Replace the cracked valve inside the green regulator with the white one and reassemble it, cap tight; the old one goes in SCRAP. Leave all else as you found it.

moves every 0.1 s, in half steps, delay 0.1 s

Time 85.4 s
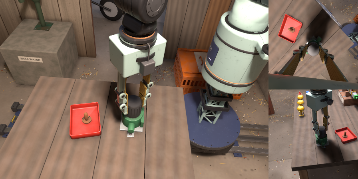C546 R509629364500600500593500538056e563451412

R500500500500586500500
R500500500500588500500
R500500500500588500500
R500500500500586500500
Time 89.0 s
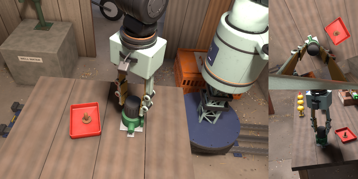C546 R509629364500600500410500544066e563451412

R500500500500412500500
R500500500500412500500
R500500500500414500500
R500500500500414500500
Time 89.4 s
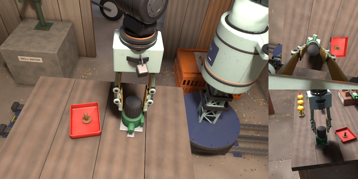C546 R509629364500600500401500483066e563451412

R500500500500414500500
R500500500500412500500
R500500500500412500500
R500500500500414500500
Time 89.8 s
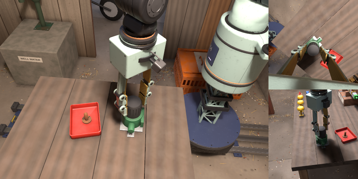C546 R509629364500600500430500428066e563451412

R500500500500414500500
R500500500502414500500
R500500500502414500500
R500500500500414500500
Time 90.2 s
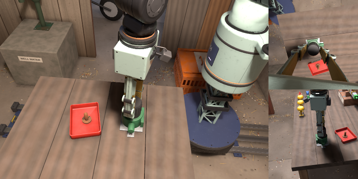C546 R509629364500600500485500401066e563451412

R500500500500414500500
R500500500500414500500
R500500498500412500500
R500500500500412500500
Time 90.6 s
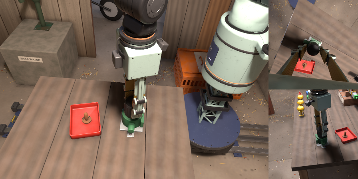C546 R509629363500600500545500411066e563451412

R500500500500414500500
R500500500500414500500
R500500500500414500500
R500500500500414500500
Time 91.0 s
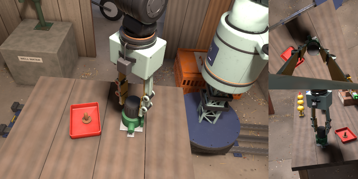C546 R509629363500600500589500454066e563451412

R500500500500414500500
R500500500500414500500
R500500500500412500500
R500500500500412500500
